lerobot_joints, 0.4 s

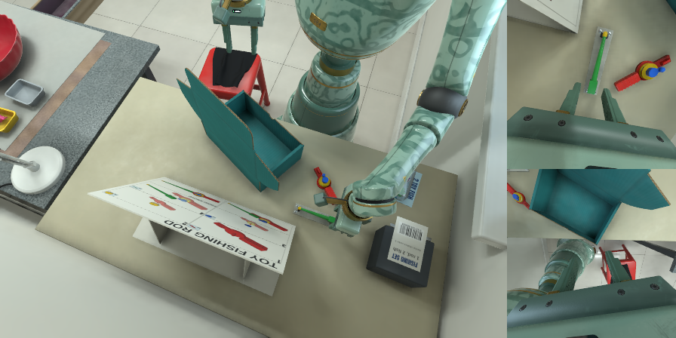R joints 60 21 -66 118 115 -138 93, 363 -48 1057, 8 7 -99, 70 -72 0, 51. L joints 12 22 8 85 65 -114 -32, 410 396 834, 7 -11 -99, -87 -49 -1, 39. Torso joints 437. Base. Camera 670 422 1581, -22 -34 -92, -78 62 -4
{"right_j1.pos": 60.4, "right_j2.pos": 21.4, "right_j3.pos": -65.9, "right_j4.pos": 118.3, "right_j5.pos": 114.9, "right_j6.pos": -138.2, "right_j7.pos": 92.7, "right_grip.pos": 46, "left_j1.pos": 11.6, "left_j2.pos": 22.1, "left_j3.pos": 7.6, "left_j4.pos": 84.6, "left_j5.pos": 64.7, "left_j6.pos": -113.6, "left_j7.pos": -31.6, "left_grip.pos": 36, "t1.pos": 436.9, "forward.pos": 0.0, "left.pos": 0.0, "turn_left.pos": 0.0}

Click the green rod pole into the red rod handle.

{"right_j1.pos": 60.4, "right_j2.pos": 21.4, "right_j3.pos": -65.9, "right_j4.pos": 118.3, "right_j5.pos": 115.0, "right_j6.pos": -138.2, "right_j7.pos": 92.8, "right_grip.pos": 46, "left_j1.pos": 11.4, "left_j2.pos": 21.7, "left_j3.pos": 6.3, "left_j4.pos": 80.4, "left_j5.pos": 61.2, "left_j6.pos": -107.0, "left_j7.pos": -35.6, "left_grip.pos": 36, "t1.pos": 436.9, "forward.pos": 0.0, "left.pos": 0.0, "turn_left.pos": 0.0}
